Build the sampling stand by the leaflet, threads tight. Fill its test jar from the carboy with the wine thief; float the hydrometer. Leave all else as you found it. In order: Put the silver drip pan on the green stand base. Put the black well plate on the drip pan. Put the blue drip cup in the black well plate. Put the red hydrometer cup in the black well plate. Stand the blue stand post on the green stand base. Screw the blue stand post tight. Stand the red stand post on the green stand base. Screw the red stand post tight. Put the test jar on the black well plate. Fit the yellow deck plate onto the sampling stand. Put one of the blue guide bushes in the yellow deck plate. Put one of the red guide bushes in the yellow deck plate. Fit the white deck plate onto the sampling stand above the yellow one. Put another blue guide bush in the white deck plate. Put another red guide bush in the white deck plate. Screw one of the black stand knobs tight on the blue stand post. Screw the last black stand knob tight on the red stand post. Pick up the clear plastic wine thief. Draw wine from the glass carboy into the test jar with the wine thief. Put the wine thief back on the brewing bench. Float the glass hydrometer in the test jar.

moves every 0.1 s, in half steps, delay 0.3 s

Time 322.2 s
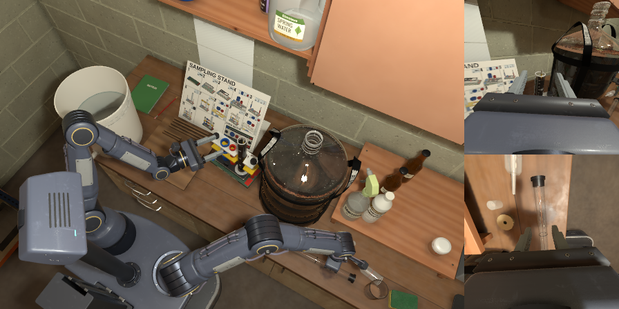C563 R583840310508600495452500412041e513738311 L480782407592500540540500408059e379719387

hold
hold
hold
hold
hold
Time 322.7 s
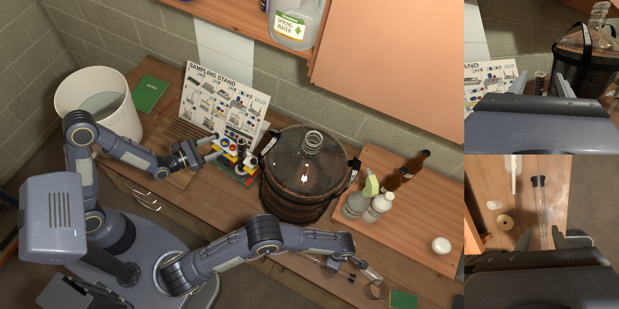C563 R583840310508600495452500412041e513738311 L480782407592500540540500408059e379719387

hold
hold
hold
hold
hold
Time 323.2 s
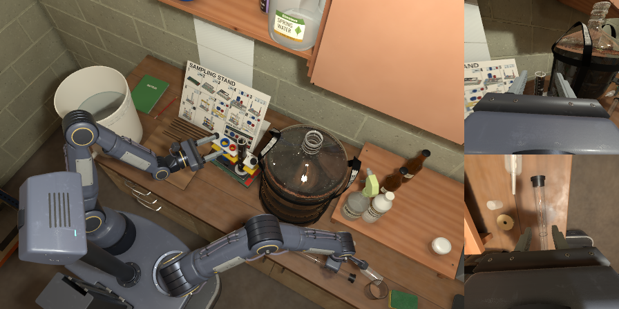C563 R583840310508600495452500412041e513738311 L480782407592500540540500408059e379719387

hold
hold
hold
hold
hold
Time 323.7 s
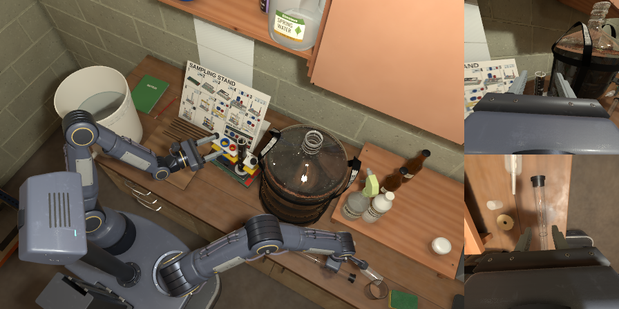C563 R583840310508600495452500412041e513738311 L480782407592500540540500408059e379719387

hold
hold
hold
hold
hold
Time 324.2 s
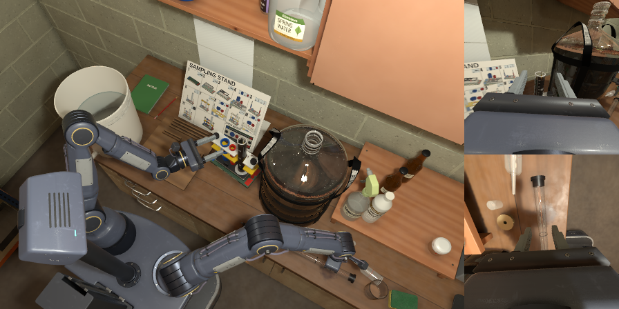C563 R583840310508600495452500412041e513738311 L480782407592500540540500408059e379719387

done
